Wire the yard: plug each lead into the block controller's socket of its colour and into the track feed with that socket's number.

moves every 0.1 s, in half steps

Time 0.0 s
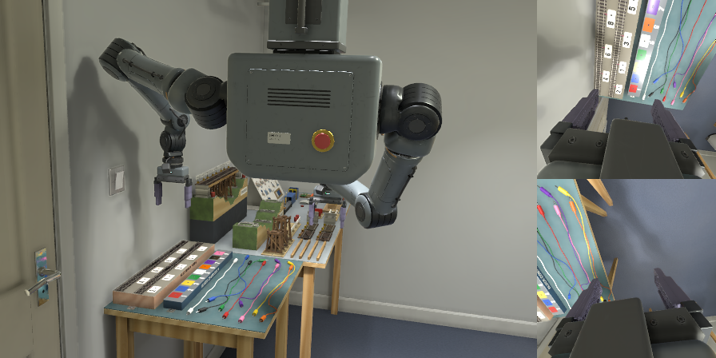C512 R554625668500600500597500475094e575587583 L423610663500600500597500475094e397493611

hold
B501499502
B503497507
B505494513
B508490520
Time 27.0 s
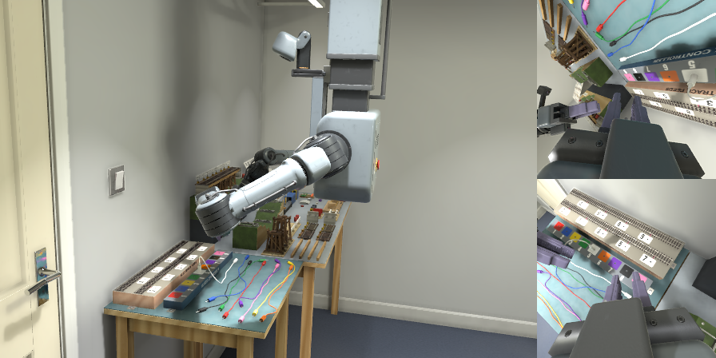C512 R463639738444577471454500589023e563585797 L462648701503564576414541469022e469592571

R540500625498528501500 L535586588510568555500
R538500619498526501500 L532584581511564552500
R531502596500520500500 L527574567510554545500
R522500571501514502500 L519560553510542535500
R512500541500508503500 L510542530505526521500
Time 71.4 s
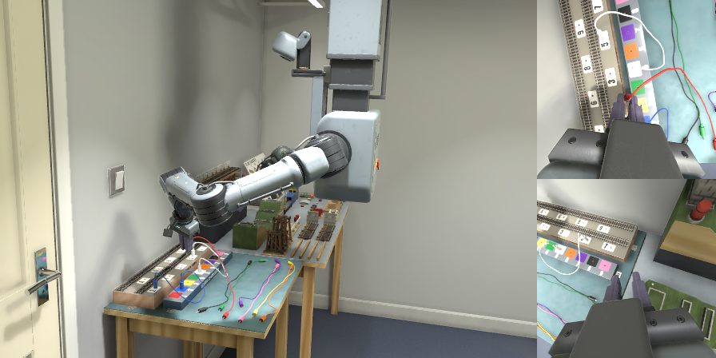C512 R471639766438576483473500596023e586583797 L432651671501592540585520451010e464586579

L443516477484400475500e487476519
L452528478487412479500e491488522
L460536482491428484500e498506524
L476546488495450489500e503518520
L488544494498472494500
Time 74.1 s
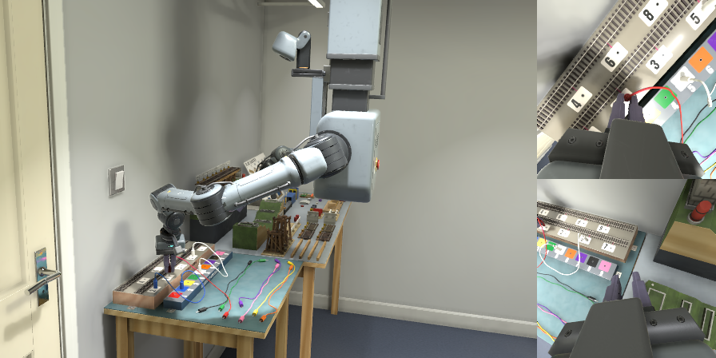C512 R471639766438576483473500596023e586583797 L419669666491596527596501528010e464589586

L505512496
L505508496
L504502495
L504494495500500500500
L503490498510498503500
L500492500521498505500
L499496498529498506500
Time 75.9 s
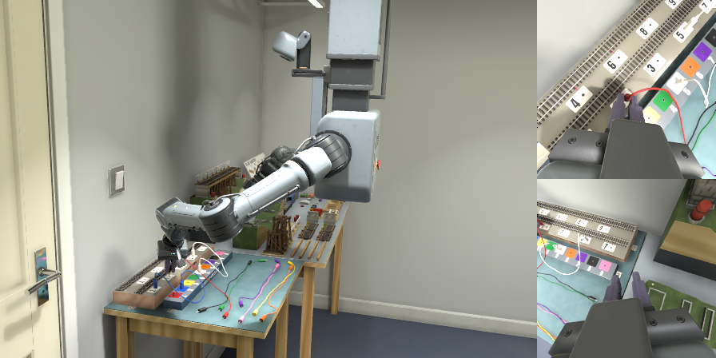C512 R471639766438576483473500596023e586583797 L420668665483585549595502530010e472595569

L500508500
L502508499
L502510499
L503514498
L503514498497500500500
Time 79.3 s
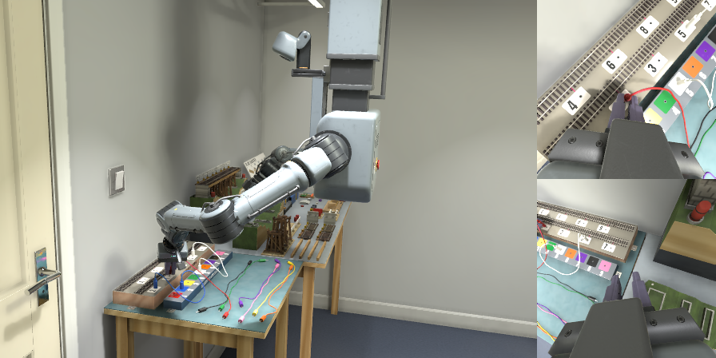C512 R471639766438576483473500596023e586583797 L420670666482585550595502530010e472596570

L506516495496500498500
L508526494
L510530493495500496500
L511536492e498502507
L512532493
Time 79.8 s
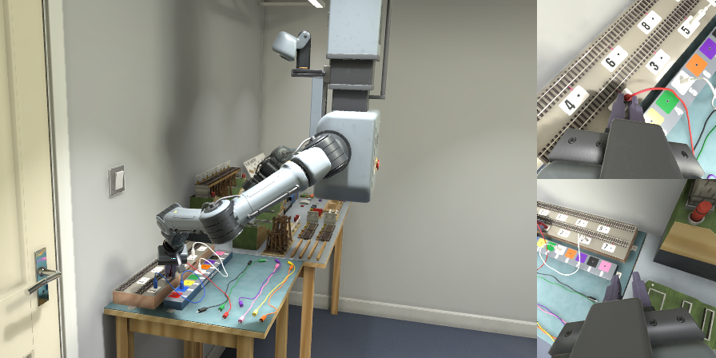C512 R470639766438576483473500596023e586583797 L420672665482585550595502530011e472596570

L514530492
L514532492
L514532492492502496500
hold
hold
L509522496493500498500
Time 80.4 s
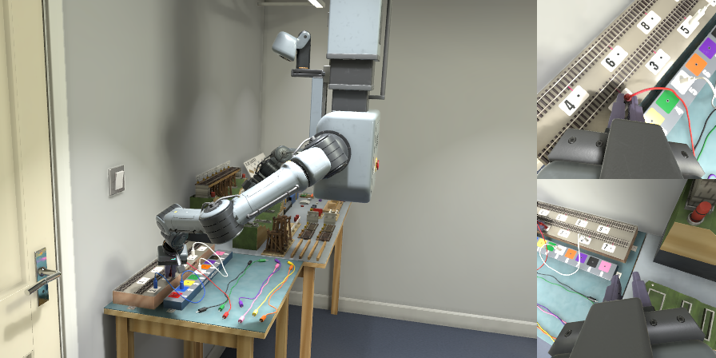C512 R470639766438576483473500596023e586583797 L420672665483585550595502530010e472596570

L504512499496500498500
L501504502497500500500
L501500504
L498498504500500500500
hold
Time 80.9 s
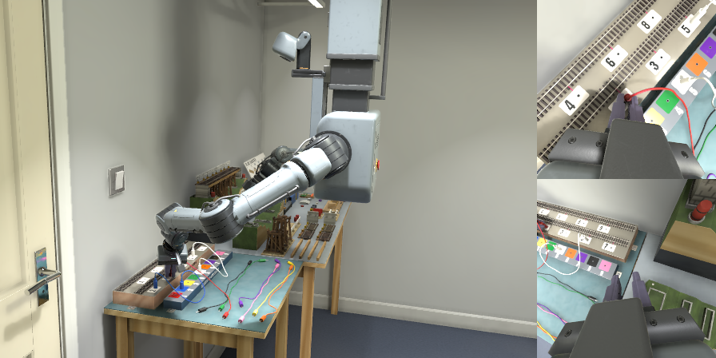C512 R471639766438576483473500596023e586583797 L420672665483585549595502530010e471596571

hold
R499500496503496500500 L498500504501498502512
R499500488506494501500 L498502504
R499500471512486506500
R499498451522476509500 L500502503
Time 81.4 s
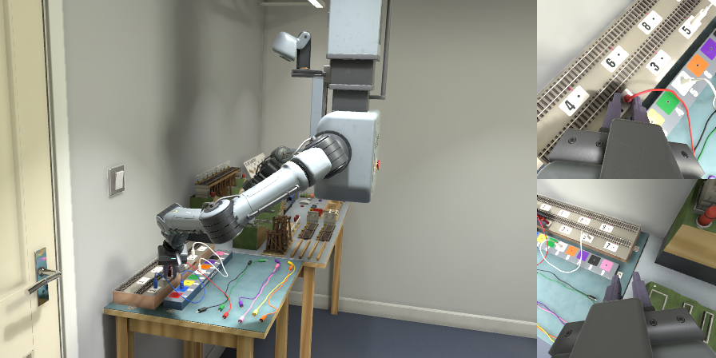C512 R471639763437576483468495594023e586584797 L419672666482585549595502531022e472596571

R501500427531466512500
R498500410536458516500
R499500401542454516500
R498498400545454517500
R498498400545454517500 L502496496
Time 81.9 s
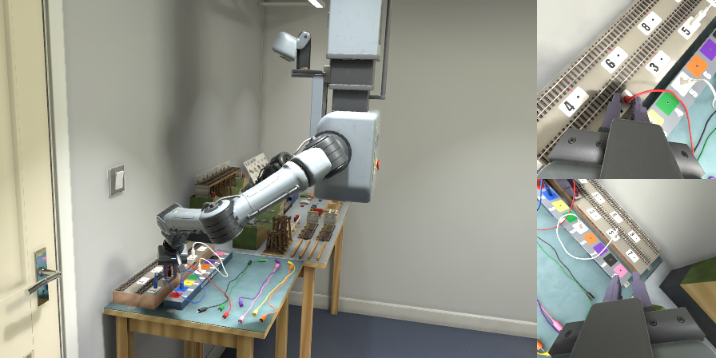C512 R471638739433572484439458567023e580595793 L419672666482585550595502531022e472596571

R498500400545454517500 L503486490
R500500398545452517500 L504464482
R499498397547450517500 L508442474
R499498397549444519500 L510424466
R499498394547438520500 L510412460
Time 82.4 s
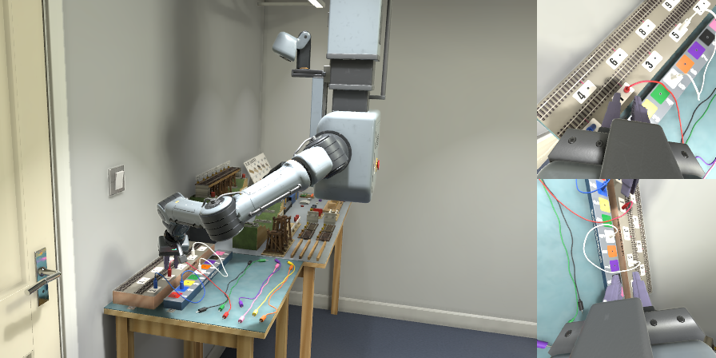C512 R471638710428568482430429508023e569611782 L421660660482585549595503531022e473591563

R500500396547432520500 L512410452502494499500
R500500396547430523500 L511420440504486499500
R501498393547426527500 L513438416507478500500
R503500393547422530500 L516456394508472501500e565456400
R502508392544416532500 L517474378510466503500e585448393
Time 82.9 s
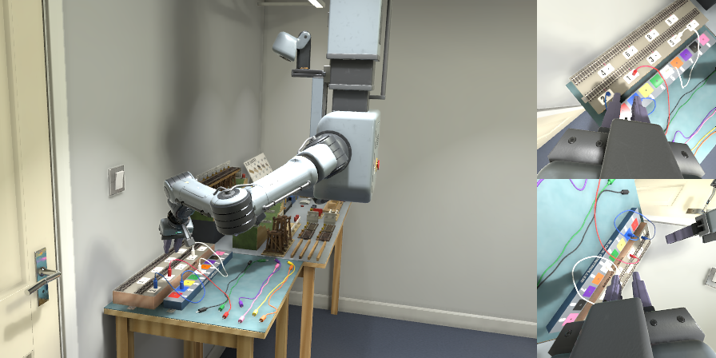C512 R471638681432563463469429437023e558618774 L425641639473583550589501546022e483580542

R504520390540410538500 L518486375511466505500e595440400
R507542391538408542500 L517496381509468506500
R508560392535408544500 L515500392508470504500
R508574392530406547500 L510500418507478502500
R509582394525408551500 L505498446504486502500
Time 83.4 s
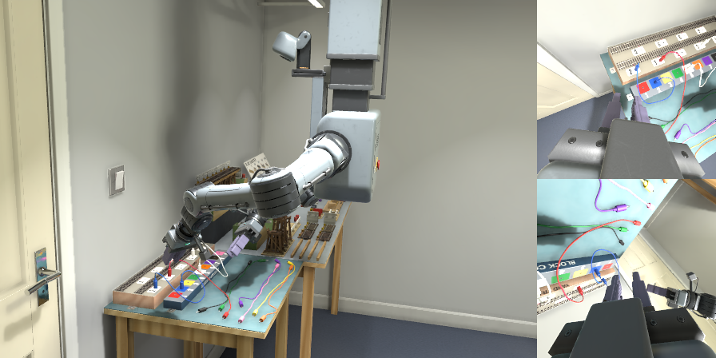C512 R473651650454557432557461428023e542620765 L430639610456577546572500569022e506564522

R511582403520414550500 L503500473501492502500
R509574414514424547500 L502500489
R507558438509444536500
R505544459505464524500
R503532480501480512500 L501502502
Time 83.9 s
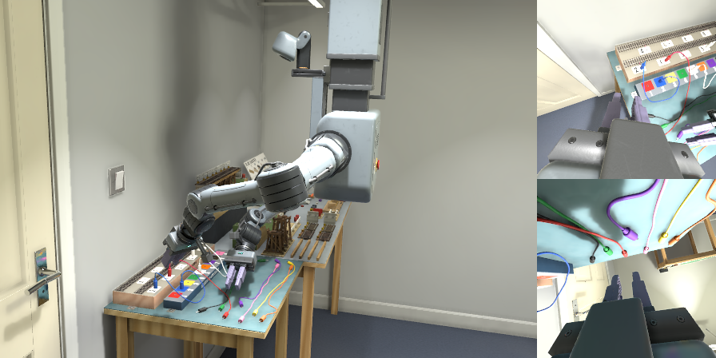C512 R476668629480553418597498475023e527619751 L430639606454577545570500572022e509561521

R501522494
R500514500
R502508499
R500504500
hold
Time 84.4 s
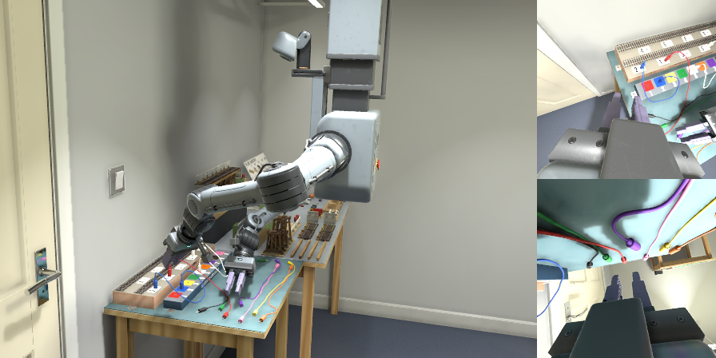C512 R476672629482553417598499478023e527620749 L430639606454577545570500572022e509561521

hold
hold
R499500496
R496502488501500502500
R490508470501502502500
R487516455
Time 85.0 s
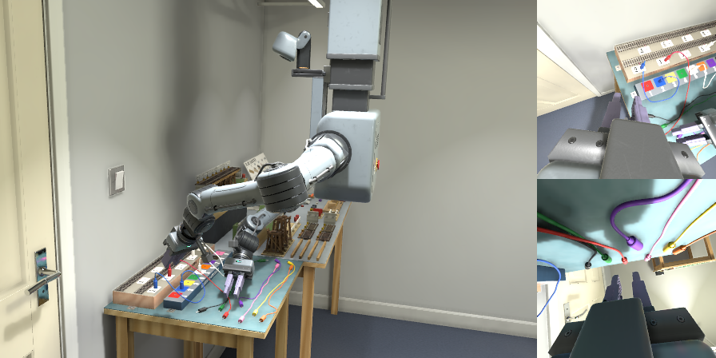C512 R475673624481553417597500477023e526620746 L430639606454577545570500572022e509561521

R486528448500502500500
R484534452500504500500
R490536465
R494530482501502502500
R498520494
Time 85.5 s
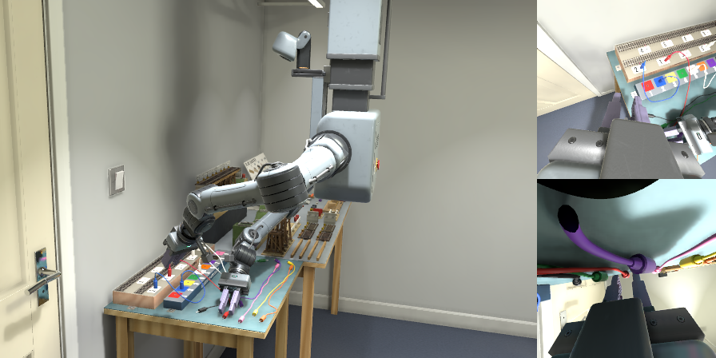C512 R472682614479553418597500475023e524623734 L430639606454577545570500572022e509561521

R500510500
hold
hold
R501504502500500500478
hold
hold
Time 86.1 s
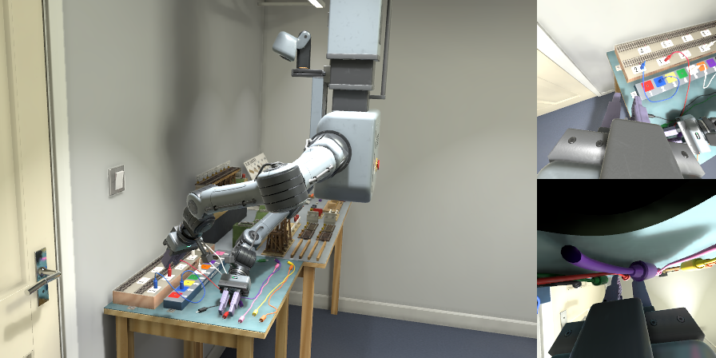C512 R472682614479553418597500475023e524623734 L430639606454577545570500572022e509561521

hold
hold
hold
hold
hold
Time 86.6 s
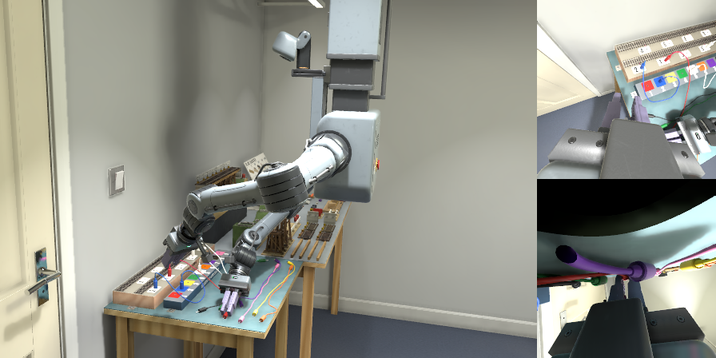C512 R472682614479553418597500475011e524623734 L430639606454577545570500572022e509561521

R498504501
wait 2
R498500501
R498494501
R500476503
R500456503500502497500
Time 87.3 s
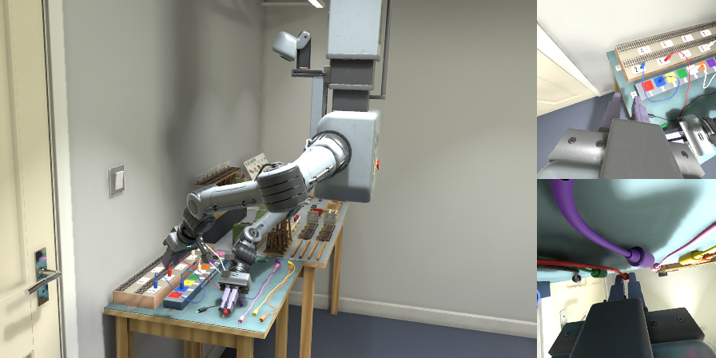C512 R472680615479553418597501475011e524623735 L430639606454577545570500572022e509561521

R495440506500504490500
R492428513499508481500e491488519
R488422521496514468500
R486424528497520455500
R480434534498524450500
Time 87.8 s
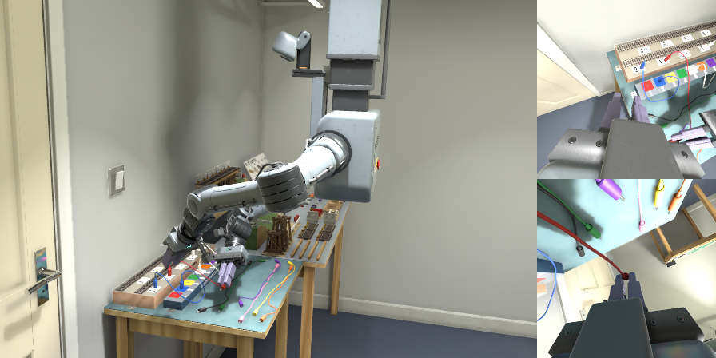C512 R469659620484557420589473463011e521619739 L430639606454577545570500572022e509561521

R480448537498528447500
R480468537500530446500
R479484535503530446500
R479496535503532446500
R479500535504536448500
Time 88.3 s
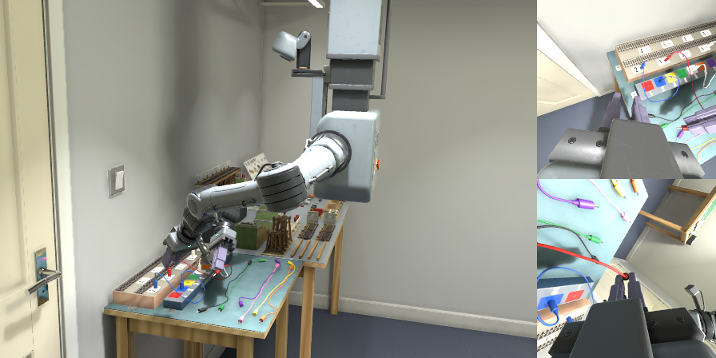C512 R463653630492565424550437441011e516615740 L430639606454577545570500572022e509561521

R476502532503540450500
R473502527503546450500
R472502523503554450500
R470502520503560450500
R469502515502564452500
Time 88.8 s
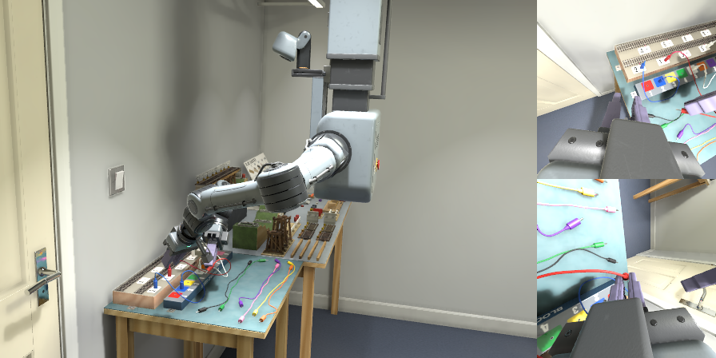C512 R455653637488571431483430430011e515615737 L430639606454577545570500572022e509561521

R467502512500568453500e507514475
R464502509498576454500e510518470
R464502504495582456500e511518467
R461500501494588458500e514518462
R460502497491594457500
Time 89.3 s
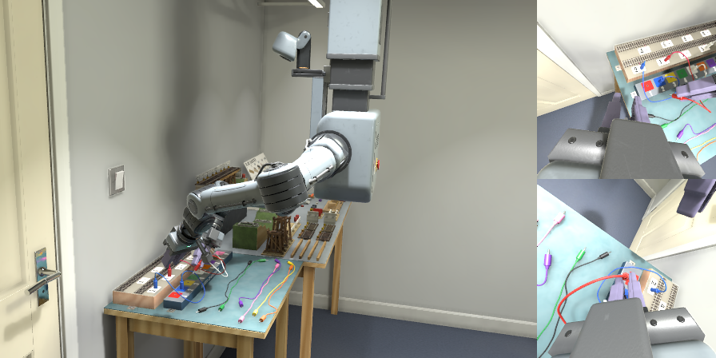C512 R445654639472578444416451475011e517619728 L430639606454577545570500572022e509561521

R461502494488596459500
R460502497484596462500
R460506497481598464500
R462510496479596468500
R468522496480588473500
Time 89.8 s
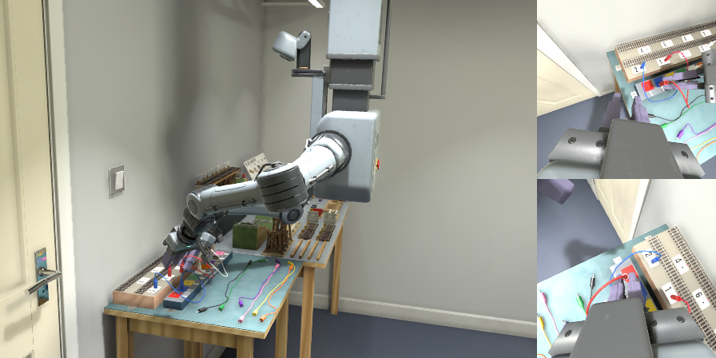C512 R434656637457583464422486561011e522623713 L430639606454577544570500572022e509561521

R472534499483576477500
R480544500488556487500
R486544501492534493500
R494540502496516498500
R497530500
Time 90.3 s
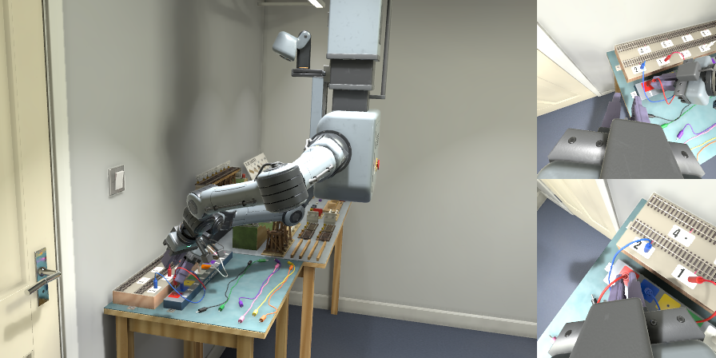C512 R431667637454585474449499586011e523624710 L430639606454577545570500572022e509561521

R500520500500500500500
R500512500
R500508500
R500504500
R500502500
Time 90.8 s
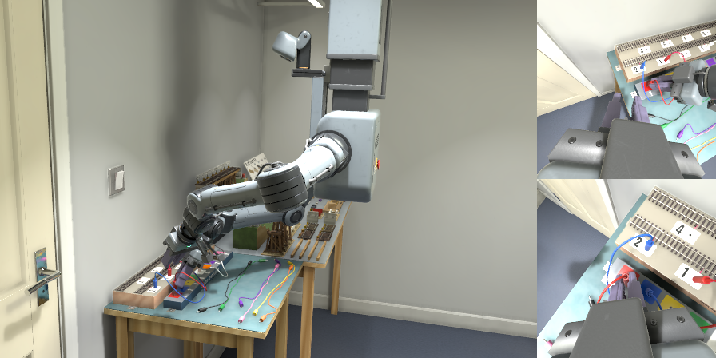C512 R431670637454585474449499586011e523624710 L430639606454577545570500572022e509561521

hold
hold
R500504500
R498508501500502500500
R498510501
R500508500
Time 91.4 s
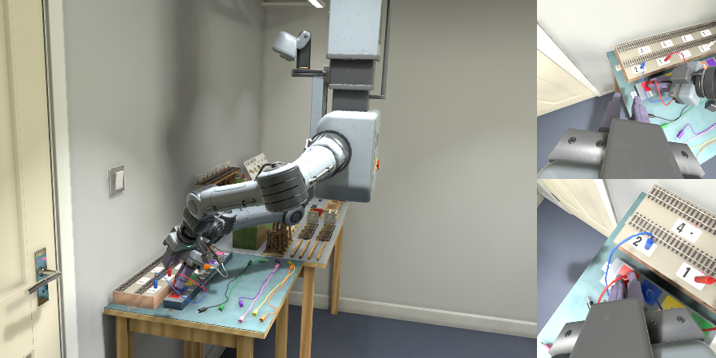C512 R430672637454585474450499587011e523624710 L430639606454577545570500572022e509561521

R500508500
R500508500
R501508502
R503510500
hold
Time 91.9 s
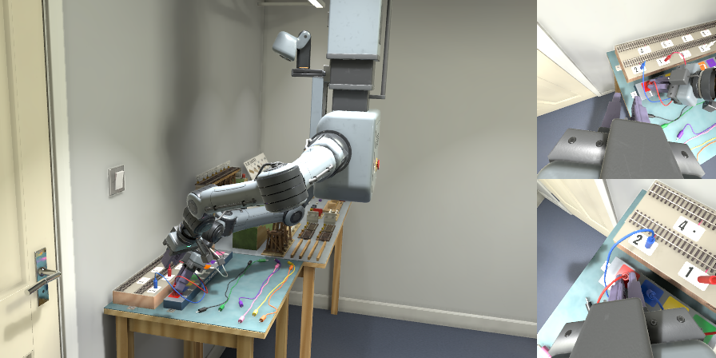C512 R430673637454585474450499587011e523624710 L430639606454577545570500572022e509561521

R501506502
R501504502500500497500
hold
hold
R504514502502500499500
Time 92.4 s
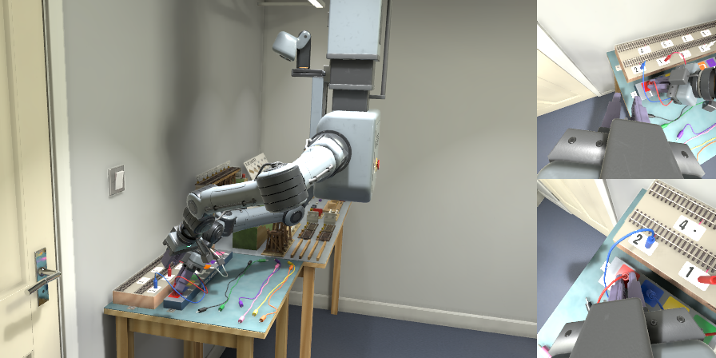C512 R430674637454585474450500587011e523624710 L430639606454577545570500572022e509561521

R506526505
R508530507503500498500
R509532508504500495500
R509530508
R510532510
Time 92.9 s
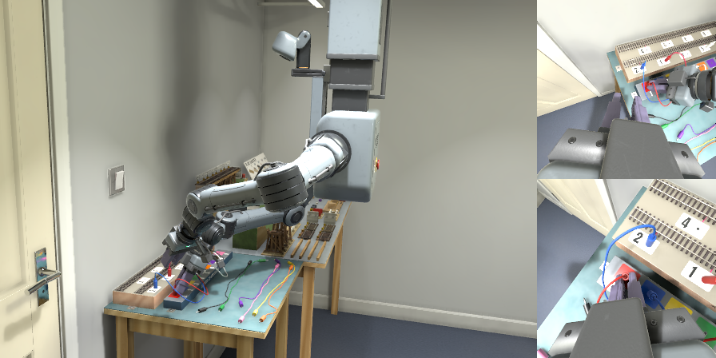C512 R430675637454584473450500586011e523624711 L430639606454577545570500572022e509561521

R510534510
hold
hold
hold
R506520505
R502512503504500495500
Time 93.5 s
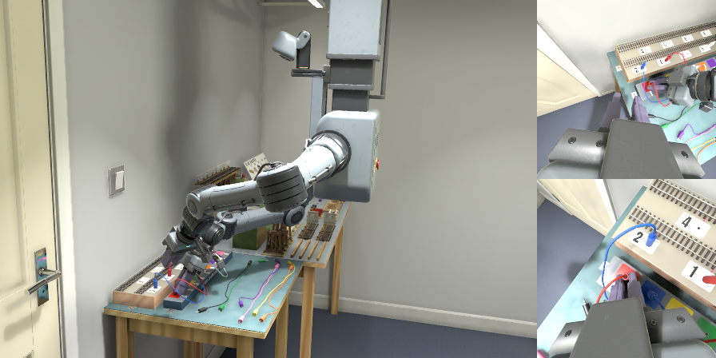C512 R430676637454584473450500586011e523624711 L430639606454577545570500572022e509561521

R501504502500500497500
R500498500
R499496498
R499496498500500500500
hold
hold
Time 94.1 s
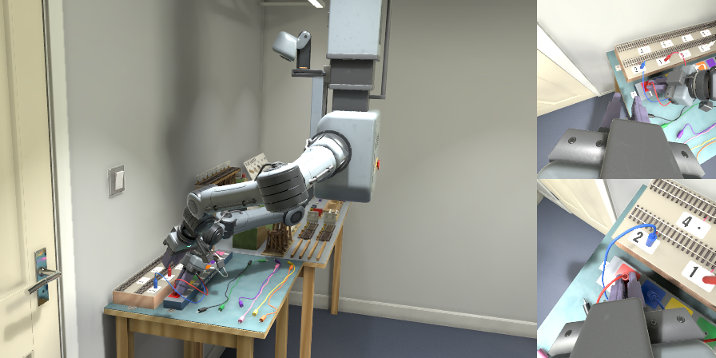C512 R430676637454585474450500586011e523624710 L430639606454577545570500572022e509561521

R499498498500500500512
R499500498
hold
hold
hold
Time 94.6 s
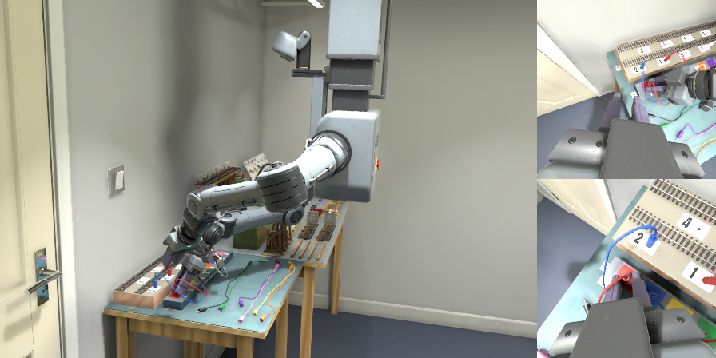C512 R430676637454585474450500586023e523623710 L430639606454577545570500572022e509561521

hold
hold
R501502502
R502496503
R506486505
R517466510
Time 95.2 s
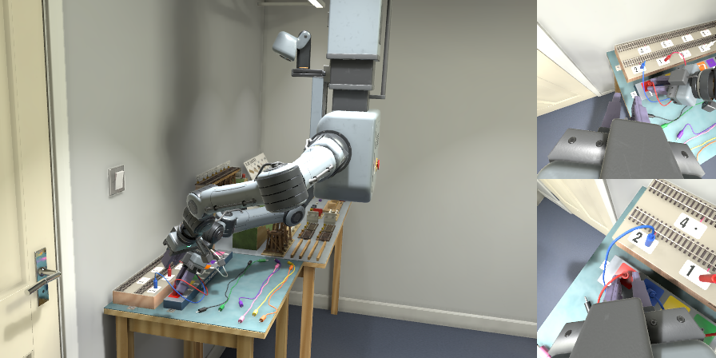C512 R431673638455585474450500586023e523624710 L430639606454577545570500572022e509561521

R528448514
R532434516
R531428515501496502500
R527436510508486507500
R527446503511474512500
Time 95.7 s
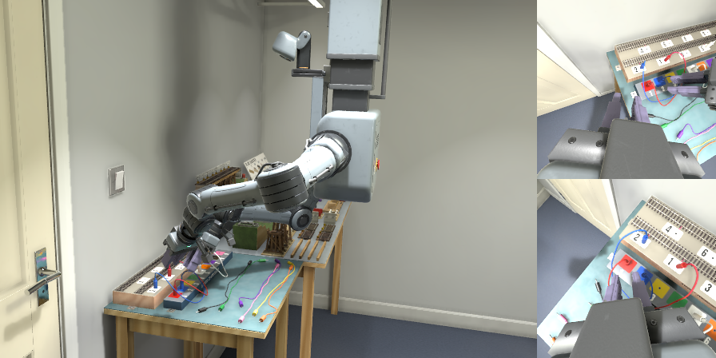C512 R440656641453584473443495582023e530629712 L430639606454577545570500572022e509561521

R532460499519458519500
R536474496525446524495
R541484495530440527500
R542492494533438531500e481488569
R544498495534438532500
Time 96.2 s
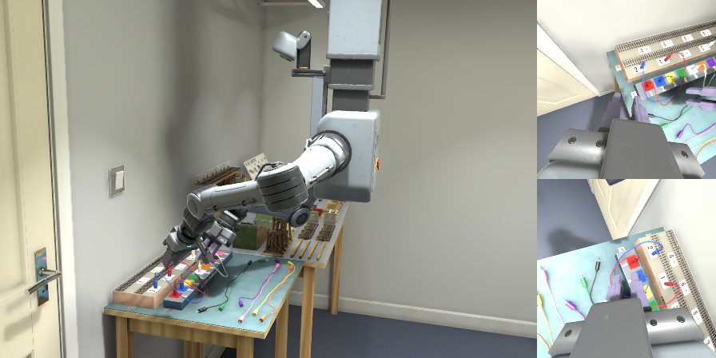C512 R451650640447579468417459537018e529628722 L430639606454577545570500572022e509561521

R544500495534436532500
R544498492534434532500
R544498492533434535500
R545498494534432537500
R545500494534430537500
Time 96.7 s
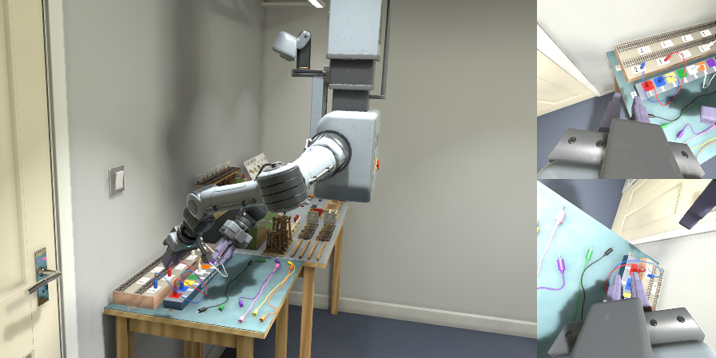C512 R463649639445572458435431468018e520617743 L430639606454577545570500572022e509561521

R546498491534428540500
R546498491534426542500
R548498492530424545500
R548498492530422547500
R550502490530418550500
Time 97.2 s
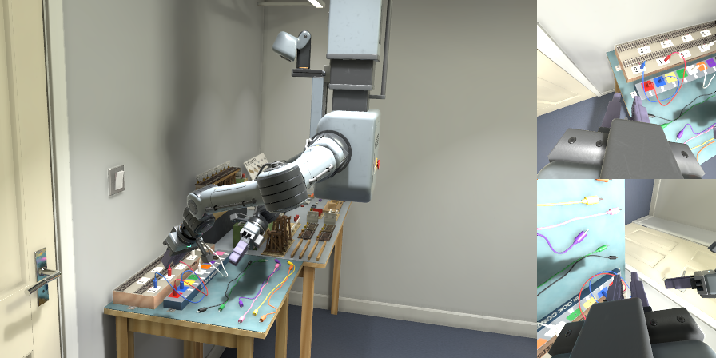C512 R476649637452564441508436424018e512601757 L430639606454577545570500572022e509561521

R550508490526416553500
R550524490523418555500
R553542491520418557500
R552558489515420558500
R547568493511426556500
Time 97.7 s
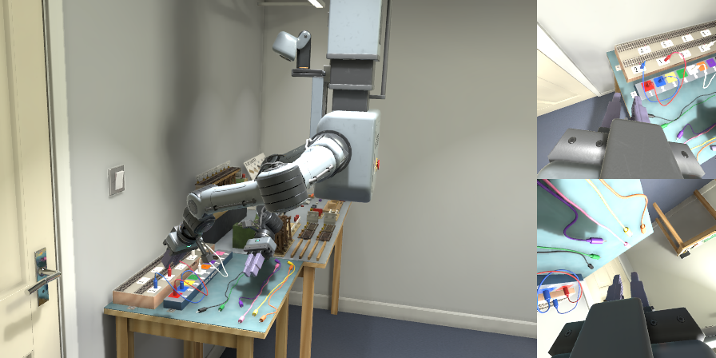C512 R491660634473557422585476453018e509593761 L430639606454577545570500572022e509561521

R541564495506438548500
R532554496503452538500
R519538499502472523500
R509524498501488512500
R504514499
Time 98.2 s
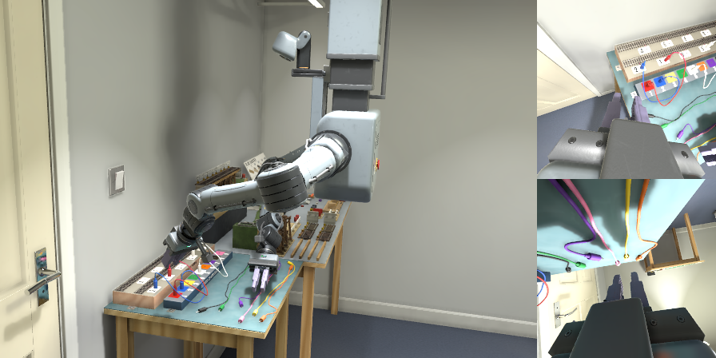C512 R497671634484553416598500482018e509596758 L430639606454577545570500572022e509561521

R502510499
hold
R500502500
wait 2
R499500496500500500505
R496502488500502500500
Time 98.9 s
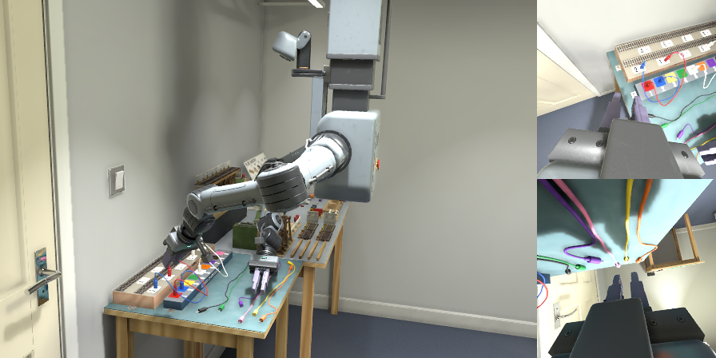C512 R497672633484553417598500482018e509597757 L430639606454577545570500572022e509561521

R494508472500504500500
R494516458500508500500
R493526450500510500500
R493534453500510500500e499534448
R494534468
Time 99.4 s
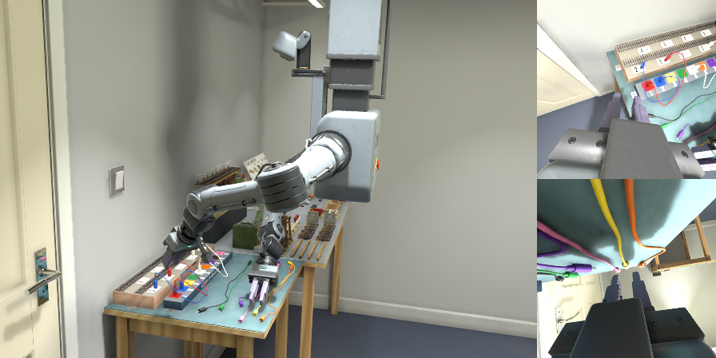C512 R495678623479553418597500475023e509604746 L430639606454577544570500572022e509561521

R497530482500504500500
R499520496
R500512500
R498504501
hold
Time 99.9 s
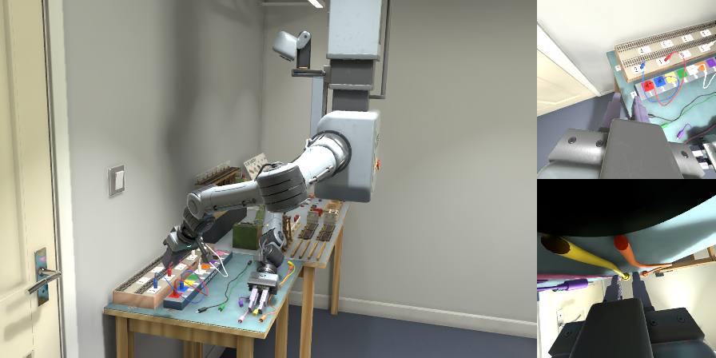C512 R495682620477553418596500473022e510607743 L430639606454577545570500572022e509561521

R498502501503500500478
hold
hold
R500502500500500500500
hold
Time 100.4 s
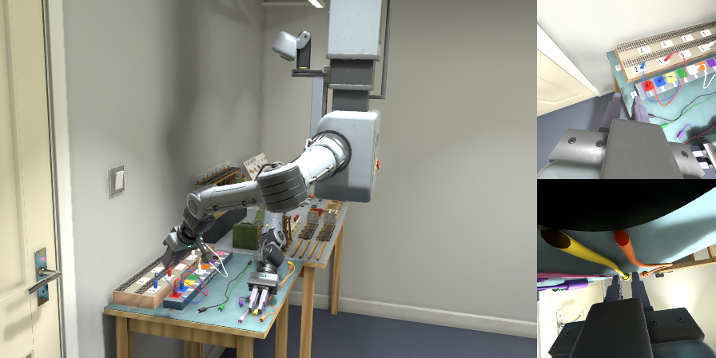C512 R495682620477553418596500473013e510607743 L430639606454577545570500572022e509561521

R500502500
hold
hold
R500498500
R500490500
R498470501
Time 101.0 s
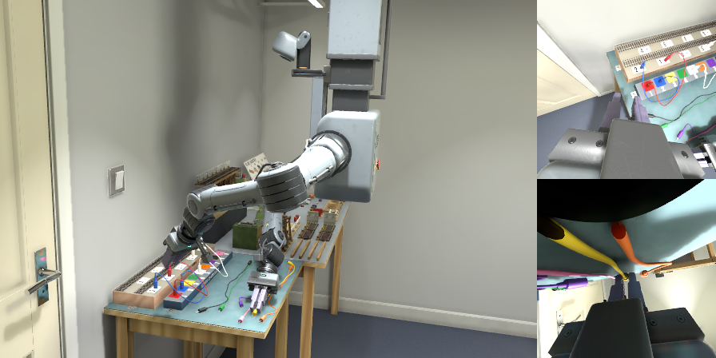C512 R495682620477553418596500473011e509607743 L430639606454577545570500572022e509561521

R495448504499504496500
R487426509498512484500
R479414515497522472500
R468412524494536458500
R458420531491546447500
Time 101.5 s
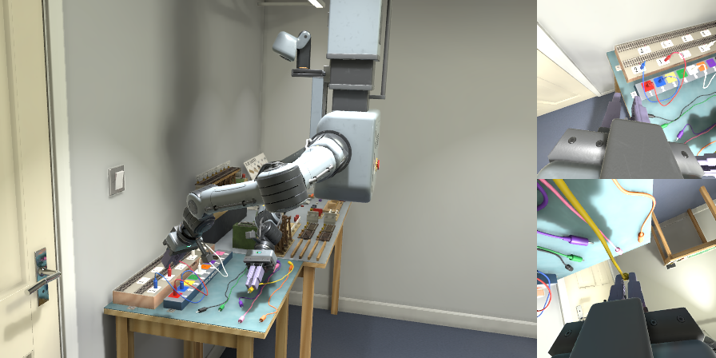C512 R490662624475556421588480457011e507598751 L430639606454577545570500572022e509561521

R452442536489554441500
R449466535488560437500e505490521
R449486535485564436500e508500514
R448496538484564437500
R450502540482566439500
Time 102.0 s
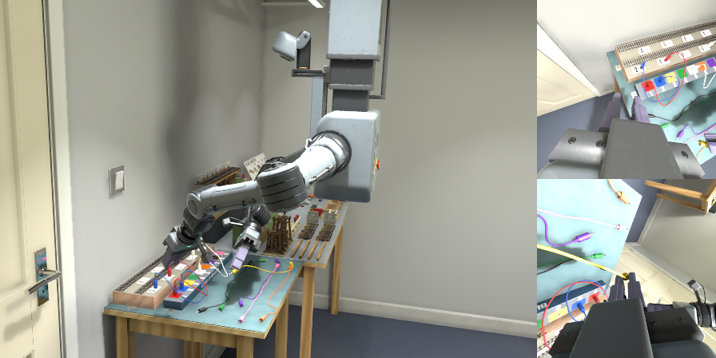C512 R476653634468565431527436428011e509597757 L430639606454577545570500572022e509561521

R448502538483566440500
R448504538483568443500
R448502538481570444500
R448502538480572445500
R450502537481572447500
